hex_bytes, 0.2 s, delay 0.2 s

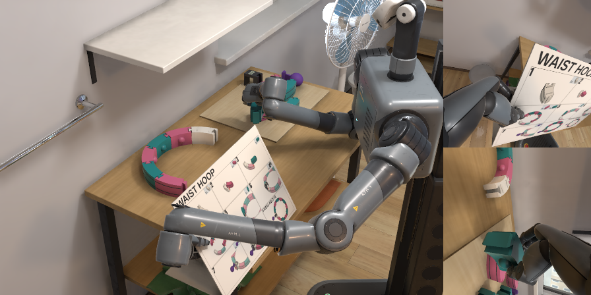R 111 1081 1846, 30 70 65, -91 0 42, 32, tips 16 21 123, 26 69 125, 6 70 125, -14 63 121. L -71 1057 1109, 67 50 55, 74 -51 -44, 0, tips 17 -39 124, 24 -52 125, 6 -53 124, -13 -54 121. Camera 1205, -1 57 82, 100 2 0

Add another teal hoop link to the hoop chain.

90E9856B26ED80A6EBD298008008008008008008008008008008008008017FE8007FF800800FFF800800800800800800800800800800800800
